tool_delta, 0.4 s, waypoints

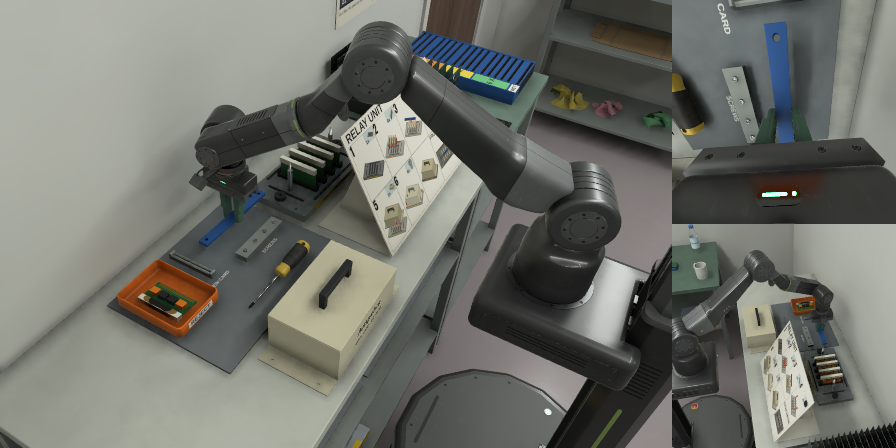R -181 878 976, 1 100 0, -86 0 51, 21. Base. Camera 934, 4 68 74, 100 -5 0

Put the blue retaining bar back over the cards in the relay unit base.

R438493430500500501479 B500500500
